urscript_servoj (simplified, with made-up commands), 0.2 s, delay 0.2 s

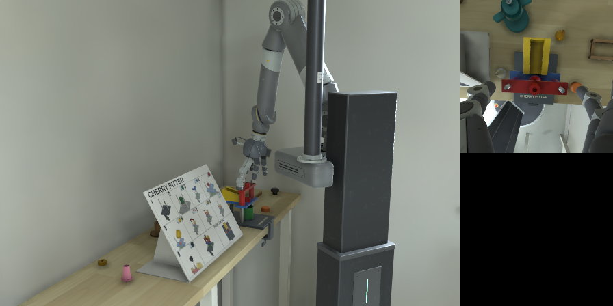R joints -41 20 -25 145 71 16 -10, 408 138 174, 18 16 -97, 66 -75 0, 144, tips 0 -85 176, 30 124 158, 0 83 178, -30 125 157. Torso joints 927. Base. Camera -1246 993 654, 89 -42 -19, -43 -90 0
servoj([-0.7159, 0.3502, -0.4313, 2.5259, 1.2435, 0.2874, -0.1826])
rq_move(14)
set_thumb([0.000, -0.085, 0.176])
set_index([0.030, 0.124, 0.158])
set_middle([0.000, 0.083, 0.178])
set_ring([-0.030, 0.125, 0.157])
set_torso([0.927])
set_base([0.000, 0.000, 0.0000])

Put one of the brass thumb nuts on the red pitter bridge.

servoj([-0.7542, 0.3358, -0.4495, 2.5158, 1.1368, 0.3117, -0.1393])
rq_move(42)
set_thumb([0.000, -0.074, 0.175])
set_index([0.030, 0.124, 0.157])
set_middle([0.000, 0.072, 0.178])
set_ring([-0.030, 0.125, 0.158])
set_base([0.000, 0.000, 0.0005])
